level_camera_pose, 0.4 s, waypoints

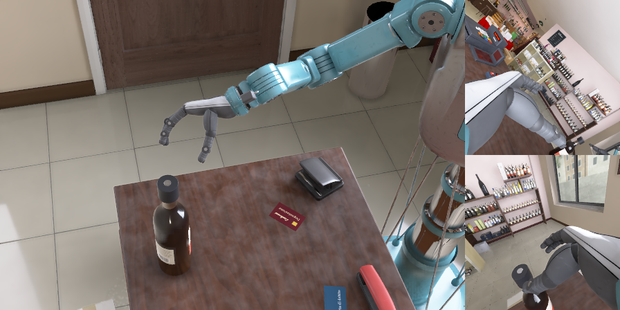R -77 985 813, -40 57 -72, -87 -1 48, 78, tips 15 0 125, 21 93 126, 4 93 125. L 643 913 529, -94 -6 33, 33 -6 94, 96, tips 15 12 123, 21 -106 124, 4 -106 125. Camera 2272, 2 78 63, 100 -3 0
R481746453460557428413499548078t500500500i500500500m500500500 L661728382406494533533494594096t500500500i500500500m500500500

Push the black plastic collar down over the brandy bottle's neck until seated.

R484741458460557428413499548079t500499500
